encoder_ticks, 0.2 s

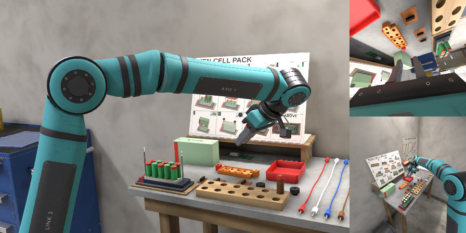R joints 3 12 89 38 101 -117, 709 99 127, -30 62 -73, -91 -41 2, 29. Base. Camera 140 -806 412, 36 91 -19, 92 -38 -7
2083,2181,3063,2477,3192,717,29,0,0,2048

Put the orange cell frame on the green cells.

2085,2254,3034,2475,3217,624,29,0,0,2048
